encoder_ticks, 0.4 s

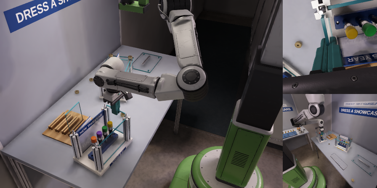R joints -127 69 111 122 -61 -85 7, 480 259 170, 0 0 -100, 14 99 0, 3. Torso joints 568. Base. Camera 37 965 906, 32 -72 -61, -91 -42 1
608,2831,3311,3435,1352,1084,2132,3,568,0,0,2048

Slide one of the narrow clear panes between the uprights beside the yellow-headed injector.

607,2814,3339,3411,1381,1104,2140,0,568,0,0,2048
